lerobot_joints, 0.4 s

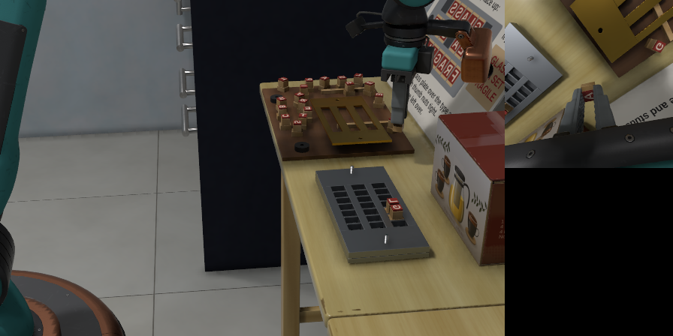R joints -14 13 96 0 71 30, 757 169 96, 0 0 -100, 28 96 0, 14. Camera 613 -1014 606, -7 88 -46, 100 7 -2
{"j1.pos": -13.7, "j2.pos": 13.2, "j3.pos": 95.8, "j4.pos": 0.0, "j5.pos": 70.8, "j6.pos": 29.8, "grip.pos": 13}

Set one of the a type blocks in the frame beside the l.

{"j1.pos": -9.0, "j2.pos": 11.2, "j3.pos": 98.2, "j4.pos": -0.1, "j5.pos": 70.4, "j6.pos": -17.6, "grip.pos": 0}
